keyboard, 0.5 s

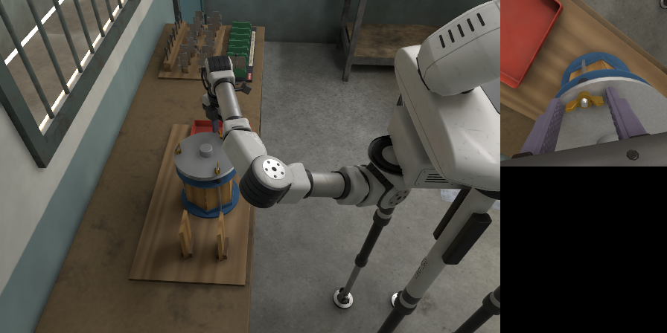R -77 783 872, 0 100 -1, 70 0 -71, 50. Camera 1829, 1 73 68, 100 -1 0

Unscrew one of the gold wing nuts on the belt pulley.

> a18 r4 s5
